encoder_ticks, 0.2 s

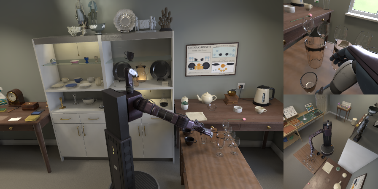R joints 56 67 -86 79 34 -22 106, 557 -405 810, 36 38 -85, 73 -69 0, 72, tips 13 -3 104, 18 82 105, 3 81 105, -10 82 103, -23 82 89. Torso joints 661. Base. Camera -794 -1282 1790, 57 75 -35, 78 -62 -6
2681,2813,1065,2944,2438,1800,3257,72,13,-3,104,18,82,105,3,81,105,-10,82,103,-23,82,89,661,0,0,2048

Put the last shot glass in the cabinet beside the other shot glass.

2650,2779,1086,2911,2396,1800,3288,72,13,-2,105,18,82,105,3,82,105,-10,82,103,-23,82,89,662,0,0,2048
